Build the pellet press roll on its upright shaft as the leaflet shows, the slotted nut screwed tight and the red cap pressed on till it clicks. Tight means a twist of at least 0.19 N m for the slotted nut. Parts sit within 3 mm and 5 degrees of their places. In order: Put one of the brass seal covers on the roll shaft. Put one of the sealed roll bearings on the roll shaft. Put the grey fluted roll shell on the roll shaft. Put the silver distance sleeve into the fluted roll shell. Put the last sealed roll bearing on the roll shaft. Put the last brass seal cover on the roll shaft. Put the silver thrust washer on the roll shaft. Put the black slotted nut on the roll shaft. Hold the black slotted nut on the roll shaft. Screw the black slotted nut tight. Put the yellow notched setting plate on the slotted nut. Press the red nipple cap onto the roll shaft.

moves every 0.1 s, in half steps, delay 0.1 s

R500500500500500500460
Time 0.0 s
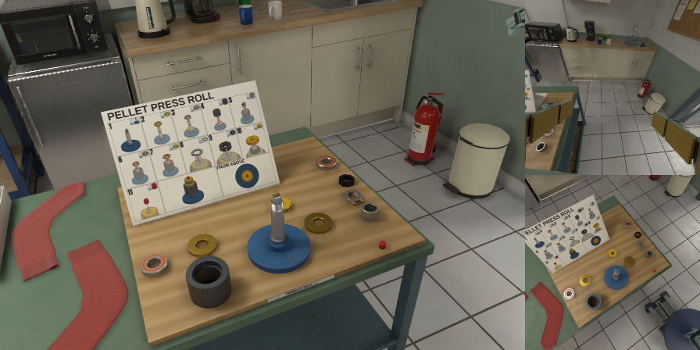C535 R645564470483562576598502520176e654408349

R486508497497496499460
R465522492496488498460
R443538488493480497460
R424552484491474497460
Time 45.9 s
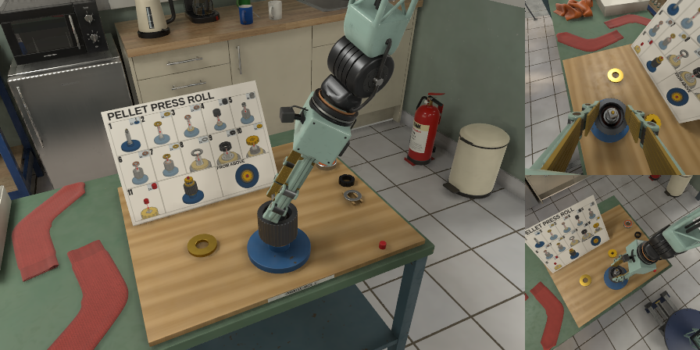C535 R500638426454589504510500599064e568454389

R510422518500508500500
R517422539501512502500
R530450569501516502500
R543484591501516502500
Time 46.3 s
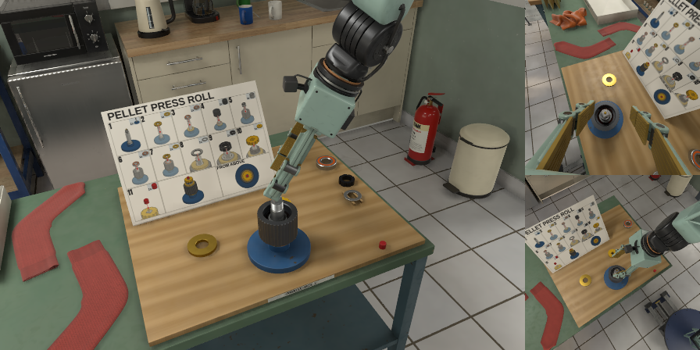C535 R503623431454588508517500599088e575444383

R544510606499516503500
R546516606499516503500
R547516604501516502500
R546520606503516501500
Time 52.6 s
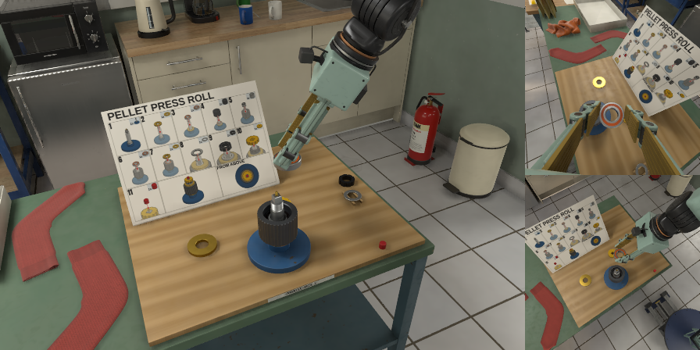C535 R506615439450586509516499599060e584440384

R474524440497492499500
R486528469
R496524488
R501514497
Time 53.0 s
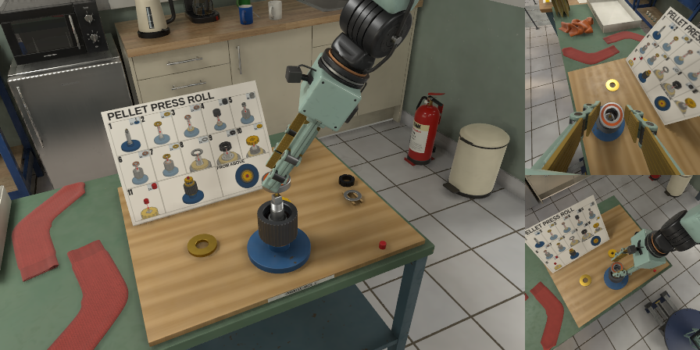C535 R501619426450586506511499599060e578441380

R503508501
hold
R500500500
hold
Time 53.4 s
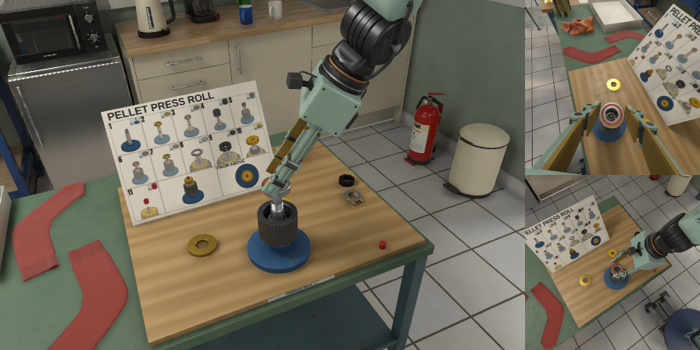C535 R501621426449586505510500599060e577442382

hold
R500514500
R502528499
R500546500
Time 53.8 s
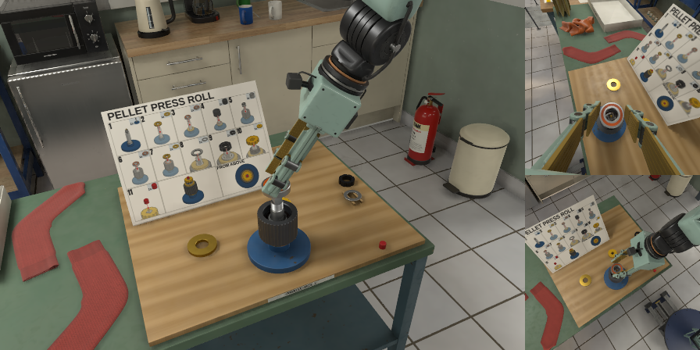C535 R501622426450586505510500599060e576443382

R500550500
R500544500
R500532500
R503522498
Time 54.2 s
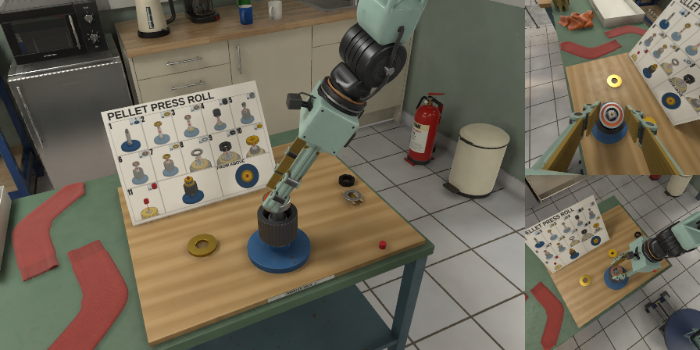C535 R500632426449586505510500599060e572450387

R500520500
R500518500
R500516500500500500524
R500512500
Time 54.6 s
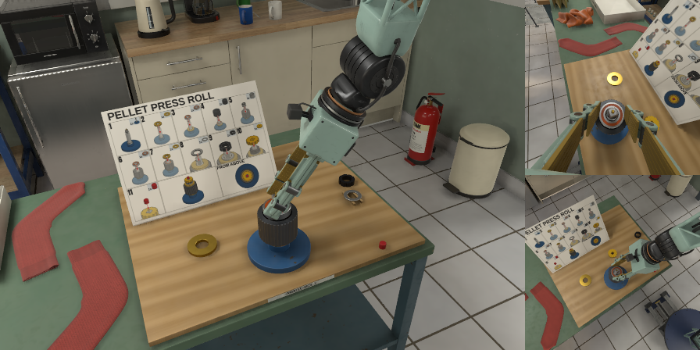C535 R501637426449586506510500599060e570453390

R500506500
hold
hold
hold
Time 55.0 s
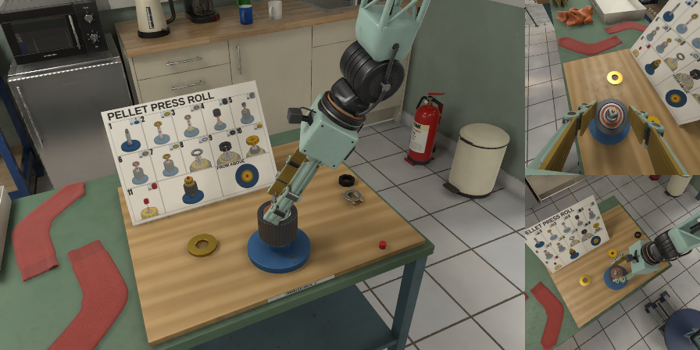C535 R501638426449586505510500599083e569454391

hold
hold
hold
R500476500
R496454501500498500514
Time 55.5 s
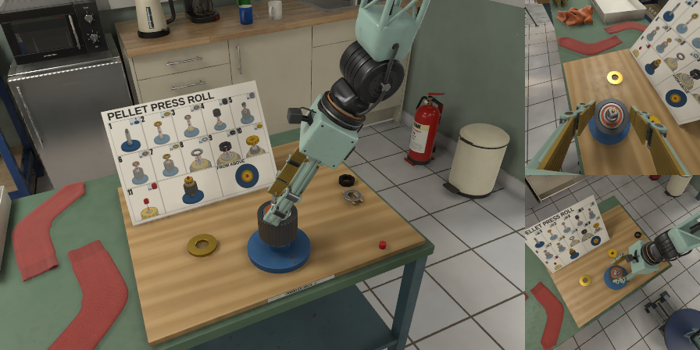C535 R501638426450586505510500599084e569454391

R477442501500492500500
R452452504500484500500
R428486508499478498500
R415522510499476498500
